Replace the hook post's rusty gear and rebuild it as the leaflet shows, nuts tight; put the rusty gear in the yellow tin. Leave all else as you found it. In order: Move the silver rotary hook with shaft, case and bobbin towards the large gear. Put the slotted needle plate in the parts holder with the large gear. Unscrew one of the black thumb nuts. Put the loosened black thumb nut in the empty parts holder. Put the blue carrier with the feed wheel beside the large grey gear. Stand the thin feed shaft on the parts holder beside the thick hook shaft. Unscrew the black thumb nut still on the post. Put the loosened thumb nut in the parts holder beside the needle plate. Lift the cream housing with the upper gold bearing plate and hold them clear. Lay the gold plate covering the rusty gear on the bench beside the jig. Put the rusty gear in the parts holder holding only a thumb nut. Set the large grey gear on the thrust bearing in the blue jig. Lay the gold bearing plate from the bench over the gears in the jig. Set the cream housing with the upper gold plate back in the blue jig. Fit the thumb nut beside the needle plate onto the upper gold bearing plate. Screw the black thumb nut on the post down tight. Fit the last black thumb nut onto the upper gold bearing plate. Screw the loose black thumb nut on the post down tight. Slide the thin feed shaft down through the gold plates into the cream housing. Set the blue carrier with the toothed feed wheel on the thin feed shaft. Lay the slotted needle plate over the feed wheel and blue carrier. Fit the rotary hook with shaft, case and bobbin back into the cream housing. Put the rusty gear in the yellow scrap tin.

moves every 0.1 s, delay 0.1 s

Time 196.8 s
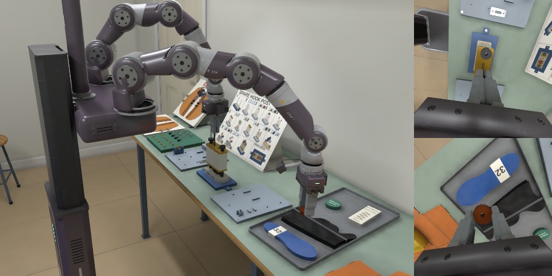C522 R576654502500600500485500599034e524550511 L507632614499600503588499548004e466519611

L499505502
L498505501
L498502500500499500500
hold
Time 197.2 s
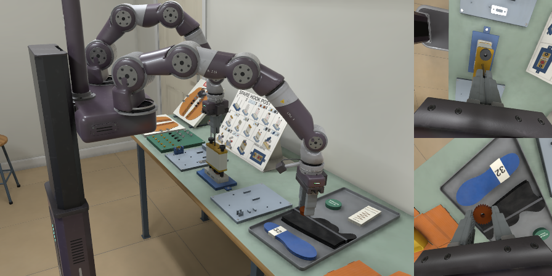C522 R576654502500600500485500599034e524550511 L507633615500600501588500548004e466520612

hold
L498499501
L498495501
hold
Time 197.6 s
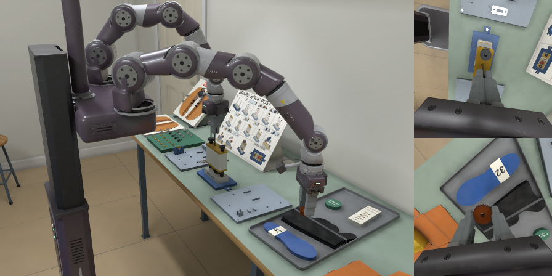C522 R576654502500600500485500599034e524550511 L507633615499600500587500548004e466519612

hold
hold
hold
L499499499502501501500
